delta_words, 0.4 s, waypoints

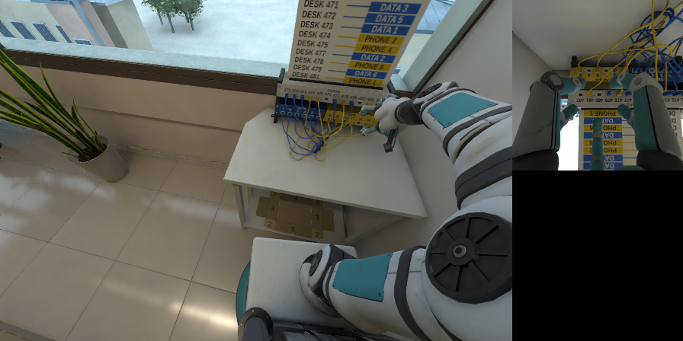R 427 384 503, 15 69 71, -45 -59 67, 69, tips 0 -43 147, 41 -13 146, 25 35 146, -25 35 147, -41 -14 146. Base. Camera 616, 0 81 59, 100 0 0

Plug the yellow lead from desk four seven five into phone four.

done
